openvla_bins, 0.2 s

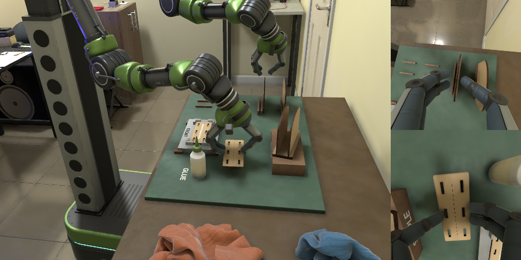R 101 61 929, 5 87 49, -99 -2 14, 40, tips 0 -28 129, 12 29 130, -12 29 130. L 235 -201 1164, -1 58 81, 99 12 -8, 18, tips 0 18 146, 12 -17 147, -12 -17 147. Base. Camera 561, -5 -87 -49

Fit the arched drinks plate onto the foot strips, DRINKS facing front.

109 108 153 128 129 128 50 128 128 128 128 128 128 128 128 128 128 128 128 128 128 128 36 128 128 128 128 128 128 128 128 128 128 128 128
